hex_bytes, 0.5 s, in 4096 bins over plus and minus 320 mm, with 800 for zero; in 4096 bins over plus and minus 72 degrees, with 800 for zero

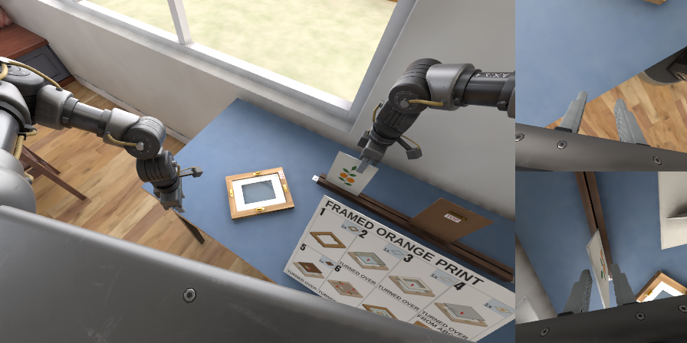R 324 566 393, -2 100 -2, -55 -2 -84, 29. L -248 662 310, 0 100 0, 19 0 -98, 40. Base. Camera 743, 0 84 55, 100 0 0

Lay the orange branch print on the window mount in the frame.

7FF7FE804800800800FFF800800800800800800A25800800800
